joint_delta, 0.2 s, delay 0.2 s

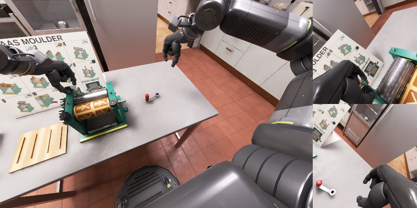R joints 139 64 -112 112 89 -68 40, 503 -277 1011, -1 0 -100, 99 16 0, 21, tips 15 22 124, 15 72 125, 6 44 74, -10 40 66, -21 39 59. L joints 128 44 -111 106 88 -54 39, 542 135 960, -1 0 -100, -90 44 1, 22, tips 18 -19 125, 15 -70 126, 7 -43 74, -10 -40 66, -21 -39 59. Torso joints 191. Base. Camera 140 -36 1265, 53 -29 -80, -40 -91 6

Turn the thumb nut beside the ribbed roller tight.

R500501500500500500499499t500500501i500500500m500500500r500500500l500500500 L508550505554485487508496t496496500i500499500m500500500r500500500l500500500 B500500500
